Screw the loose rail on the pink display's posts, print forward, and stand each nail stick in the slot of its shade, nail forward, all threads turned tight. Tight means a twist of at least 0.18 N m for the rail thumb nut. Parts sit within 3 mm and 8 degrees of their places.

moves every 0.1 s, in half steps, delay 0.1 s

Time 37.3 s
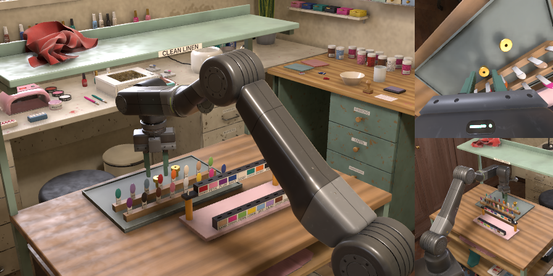C523 R461670575500600500599500511036e512579504

R504516499
R504508499
R502502499
hold
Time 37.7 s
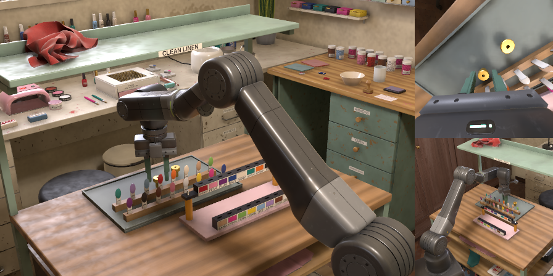C523 R461674576500600500599500511036e511580505

R501498497502500499482
hold
hold
hold
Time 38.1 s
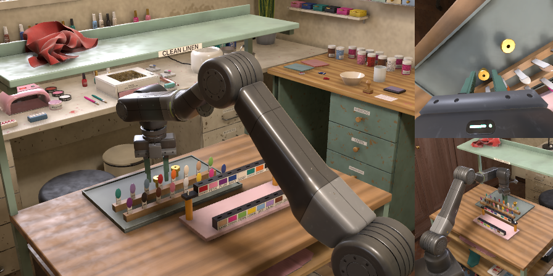C523 R461674576500600501599500511030e511580505

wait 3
R502498499501500502490
hold
hold
R504472499
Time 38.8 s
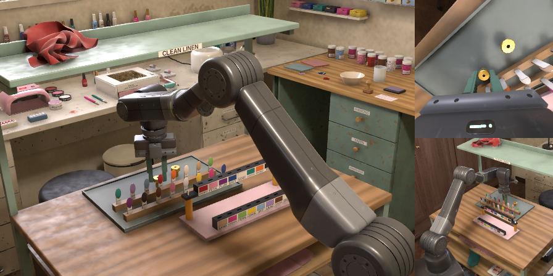C523 R461674576500600501599500511026e511580505

R504446499498500501500
R503430497
R506428494500498500500
R512438479500490500500
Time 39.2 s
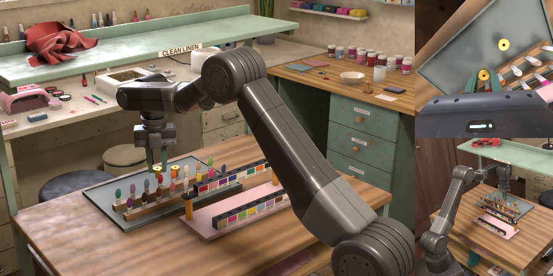C523 R461665575499600500599501511026e513577503

R520454464500482500500
R529476448499474498500
R535490435500468500500
R539494428500466500500
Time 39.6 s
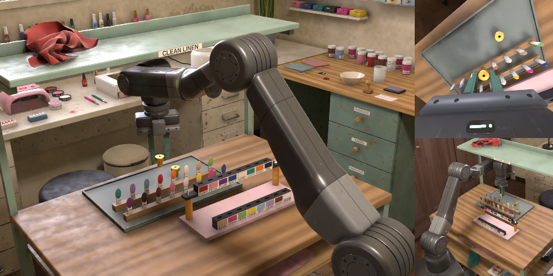C523 R465655568500600500597500523026e518569497

R540488425500464500500
R541486427500464500500
R541484427499464498500
R541484427499464498500
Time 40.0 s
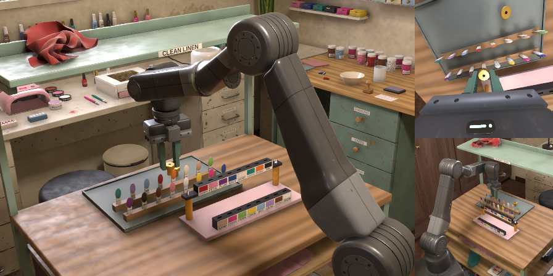C523 R474653551500600500586500552026e529555483

R539484428500466500500
R537484433498468501500
R533488440498472501500
R524492458500480500500
